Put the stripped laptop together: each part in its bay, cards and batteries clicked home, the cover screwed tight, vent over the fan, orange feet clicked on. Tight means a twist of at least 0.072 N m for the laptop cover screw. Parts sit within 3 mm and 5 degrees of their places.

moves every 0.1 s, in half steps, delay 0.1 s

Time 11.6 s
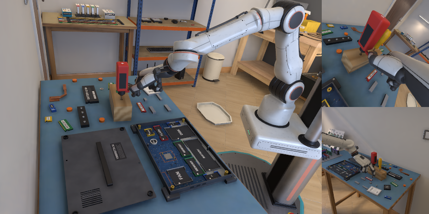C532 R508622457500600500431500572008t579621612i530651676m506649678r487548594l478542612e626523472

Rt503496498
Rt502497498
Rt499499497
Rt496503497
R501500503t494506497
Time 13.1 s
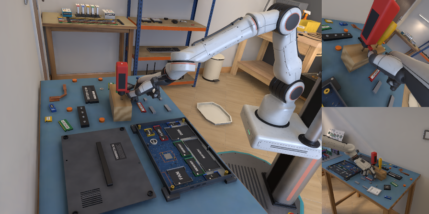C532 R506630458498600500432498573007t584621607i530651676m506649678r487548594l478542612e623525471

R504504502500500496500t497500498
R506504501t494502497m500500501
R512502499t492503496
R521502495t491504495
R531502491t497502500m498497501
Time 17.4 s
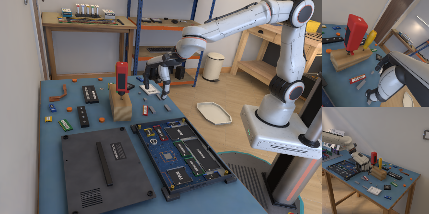C532 R514612467501600500431500573052t522517677i522618678m509562606r487557594l470555585e635518477

R486500558t500509500i500488500
R486500558t500509500i500488500
R485502555500502500500t500509500i500489500
R485502555t500510500i500494500
R484500557t500503499i500496499
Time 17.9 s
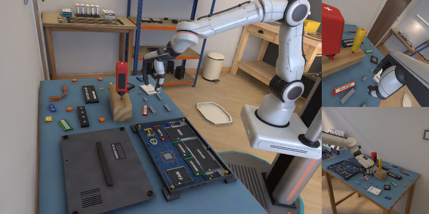C532 R510613482501600500432501573028t521531677i522599678m509562605r487557594l470555585e633518481

R487500556t501516496i502482495m500500497r499501497l500501497
R487500556501502503500t500502500i500499500m499500500r499500500l500500499
R487502556t500508499i500493499m500500499r499500499l500500499
R484500557t499494502i498509502m500500502r500500502l500500502
R485502555t500497501i499505501
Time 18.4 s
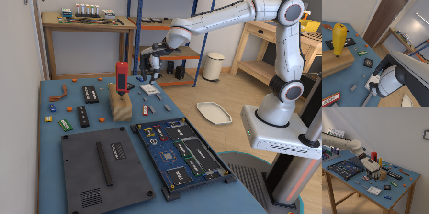C532 R505614497501600500433500574013t522541676i523590677m509562605r486557593l470555584e630519485

R485500555
R487500556
R485500555
R484502557
R485502555
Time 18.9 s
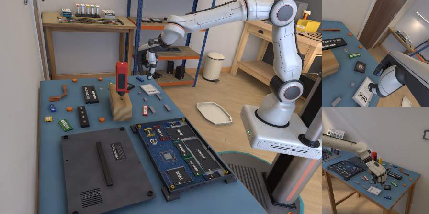C532 R501614512501600500433501574019t522538677i522594678m509562606r486557594l469556585e626521489

R485502555
R485504555
R486504554
R488506545502502501500
R490506542
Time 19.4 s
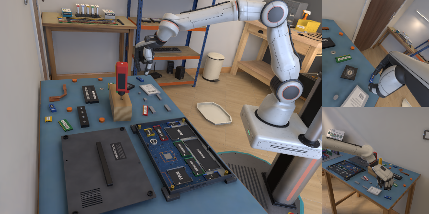C532 R497616526501600500433501574019t522538677i522594678m509562606r486557594l469556585e622524494

R491510536
R493512530
R497516519
R499516511
R500510504
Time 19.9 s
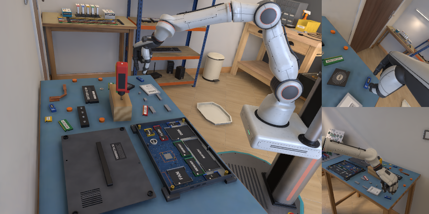C532 R494619535501600500433500574019t522538677i522594678m509562606r486557594l469556585e618526497

hold
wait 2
R502498501
hold
R503498499
hold
